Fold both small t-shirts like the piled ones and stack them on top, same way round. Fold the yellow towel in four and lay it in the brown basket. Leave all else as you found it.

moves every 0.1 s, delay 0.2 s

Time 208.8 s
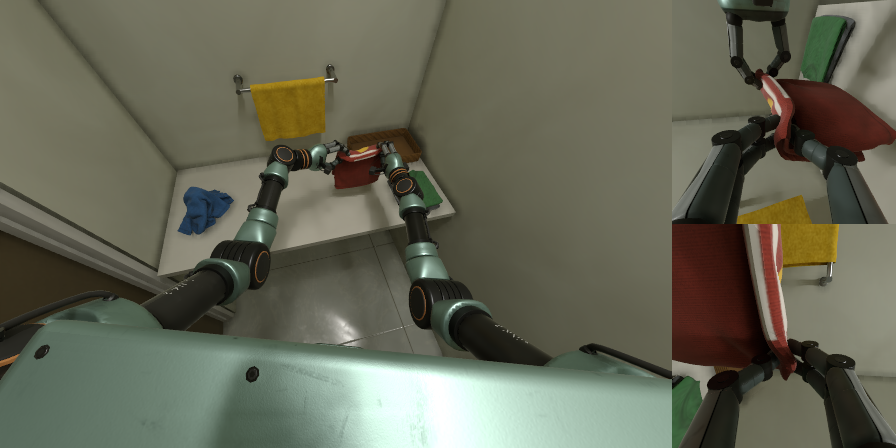C557 R541632413481514597497401513002t500490645i512509647m488510647e551616276 L507631406578535552471594481002t500509646i512490648m488490647e450610296 E505557

hold
hold
hold
hold
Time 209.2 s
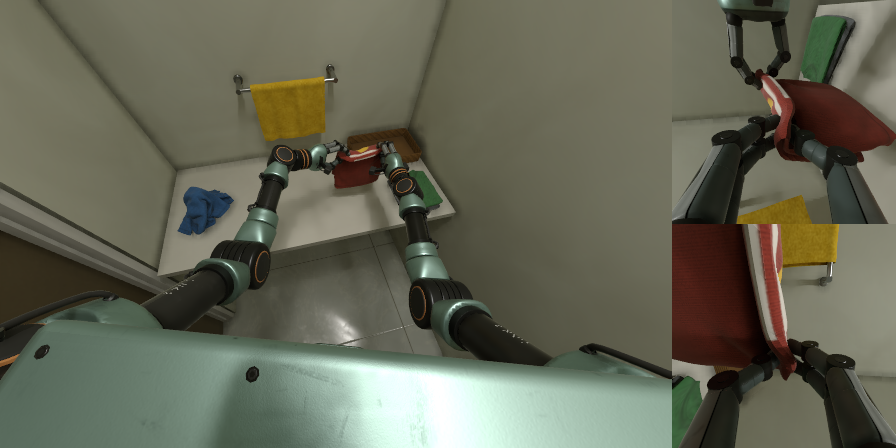C557 R541632413481514597497401514002t500490645i512509647m488510647e551616276 L507631406578535552471594481002t500509646i512490648m488490647e450610296 E505557

hold
hold
hold
hold
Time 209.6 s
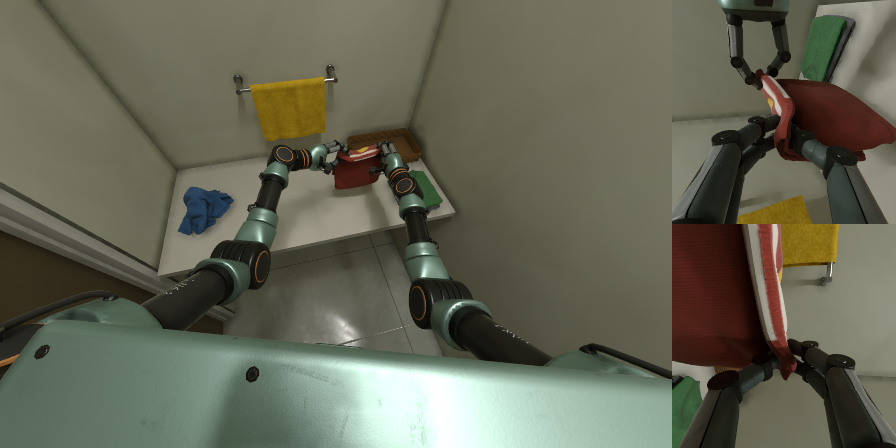C557 R541631413481514597497401513002t500490645i512509647m488510647e551616276 L507631406578535552471594481002t500509646i512490648m488490647e450610296 E505557

hold
hold
hold
B502496500
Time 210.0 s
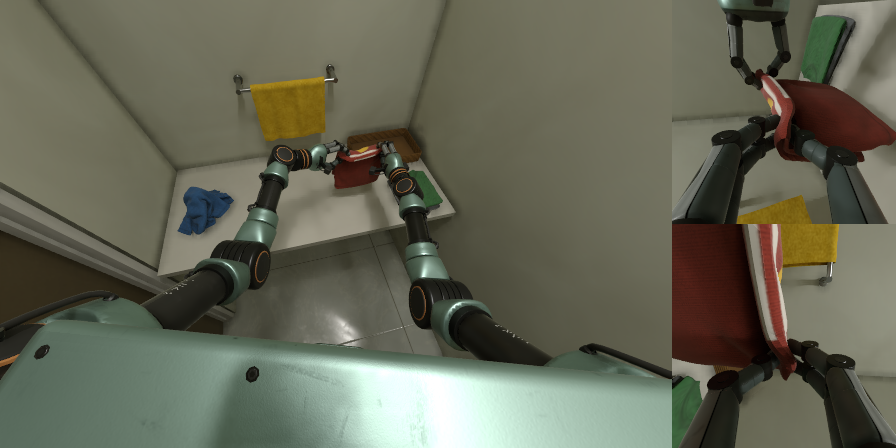C557 R541632413481514597497401513002t500490645i512509647m488510647e551616276 L507631406578535552471594481002t500509646i512490648m488490647e450610296 E505557

B508488500
B515477500
L504500501500501500500 B522467500
B528457500
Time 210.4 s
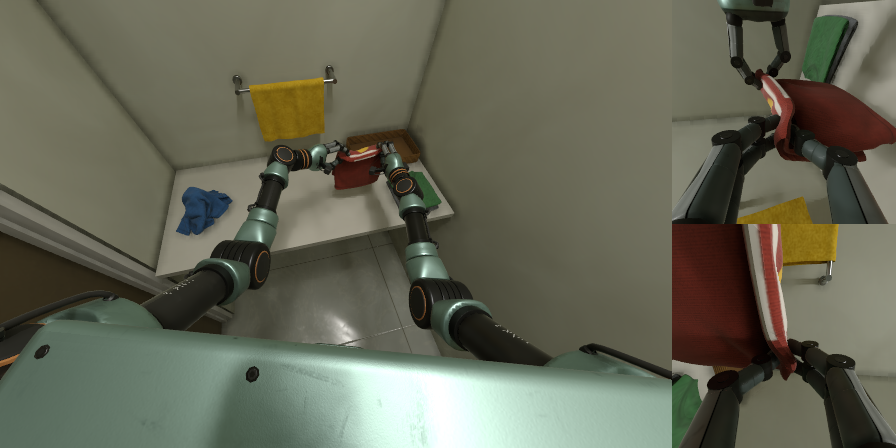C557 R542631414482514597496401513002t500490645i512509647m488510647e552616277 L508631406578534552472594481002t500509646i512490648m488490647e451610296 E505557

B532450500
B535445500
B536445501
B537444501
